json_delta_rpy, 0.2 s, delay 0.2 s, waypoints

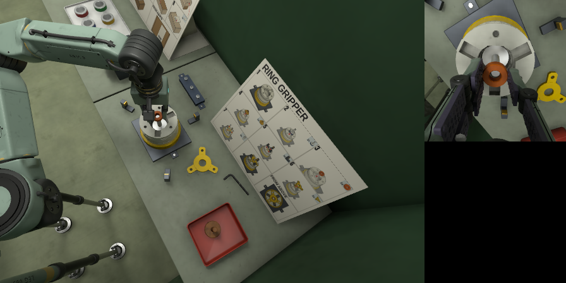R 581 135 149, 0 0 -100, 92 -39 0, 30. Base. Camera 537 -190 760, 24 27 -93, 90 -42 11

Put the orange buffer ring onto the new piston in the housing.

{"arm": {"position": {"x": 0.0, "y": 0.1, "z": -15.8}, "rotation": {"roll": 0.0, "pitch": -0.2, "yaw": 0.0}, "grip": 0.00}, "base": {"forward": 0.2, "left": -0.1, "turn_left": -0.1}}
